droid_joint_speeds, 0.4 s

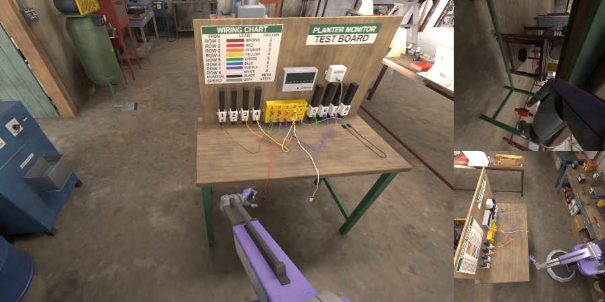R joints -5 56 151 -75 -56 45, 642 -124 721, -21 -78 -60, 97 -23 -3, 14, tips 14 25 122, 15 71 123, 6 36 87, -9 32 79, -18 32 70. Torso joints 705. Base. Camera 38 155 1692, 73 -14 -67, -19 -98 0

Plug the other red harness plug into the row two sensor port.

[0.01, 0.02, 0.081, 0.13, -0.23, 0.05, 0.85, 0.000, 0.000, 0.000, 0.000, 0.000, 0.000, 0.000, 0.000, 0.000, 0.000, 0.000, 0.000, 0.000, 0.000, 0.000, 0.000, 0.000, 0.000, 0.000]
